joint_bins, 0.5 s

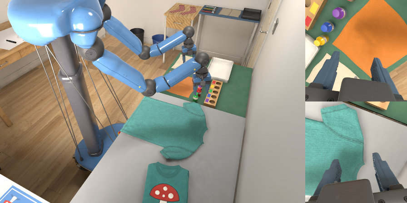R joints -7 38 86 -1 -115 -83, 645 -148 196, 14 0 -99, 99 0 14, 60. L joints -3 37 86 0 -115 -87, 647 188 195, 14 0 -99, -99 0 -14, 60. Torso joints 664. Base. Camera 281 -1026 958, 6 73 -68, 100 -8 1

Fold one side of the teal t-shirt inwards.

128 128 128 128 128 128 163 128 128 128 128 128 128 163 128 128 128 154
